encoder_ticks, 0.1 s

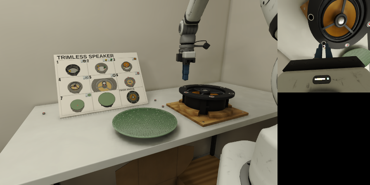R joints 58 34 92 0 55 90, 361 -492 145, -1 1 -100, -53 85 1, 10. Torso joints 495. Camera 174 239 276, 51 -82 -27, -85 -52 -2
2713,2438,3089,2047,2670,3067,10,495

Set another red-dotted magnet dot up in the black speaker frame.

2715,2443,3086,2047,2668,3065,0,495
